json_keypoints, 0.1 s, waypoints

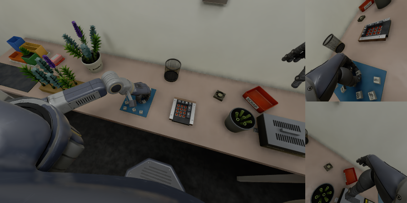R 517 -313 1164, 0 0 -100, 100 0 0, 96, tips 15 -12 123, 21 106 124, 4 106 125, -13 107 122, -28 104 102. L 429 172 877, 0 -1 -100, -76 65 0, 4, tips 15 -33 125, 15 -61 126, 6 -44 74, -10 -40 65, -22 -39 59. Base. Head 17 59. Camera 98 20 1468, 49 15 -86, 30 -95 0
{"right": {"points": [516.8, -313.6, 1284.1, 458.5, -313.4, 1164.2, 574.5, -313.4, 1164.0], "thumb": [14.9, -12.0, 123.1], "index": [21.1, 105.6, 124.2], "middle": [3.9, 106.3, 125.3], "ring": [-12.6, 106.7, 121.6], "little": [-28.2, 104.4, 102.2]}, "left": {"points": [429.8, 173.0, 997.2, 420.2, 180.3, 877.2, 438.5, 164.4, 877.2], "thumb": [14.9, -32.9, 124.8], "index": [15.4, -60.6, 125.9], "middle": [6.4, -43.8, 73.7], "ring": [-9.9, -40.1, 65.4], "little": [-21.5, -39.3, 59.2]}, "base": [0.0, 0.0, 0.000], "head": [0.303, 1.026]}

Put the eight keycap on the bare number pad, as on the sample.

{"right": {"points": [517.1, -313.5, 1283.8, 459.0, -313.3, 1163.9, 575.0, -313.5, 1163.7]}, "left": {"points": [429.7, 172.8, 997.9, 421.8, 178.6, 877.9, 437.1, 165.7, 877.9], "thumb": [15.3, -38.6, 123.0], "index": [16.2, -55.4, 124.3], "middle": [6.4, -43.7, 72.2], "ring": [-9.9, -40.6, 63.2], "little": [-21.5, -39.3, 57.2]}, "base": [0.4, -0.6, 0.000], "head": [0.302, 1.025]}
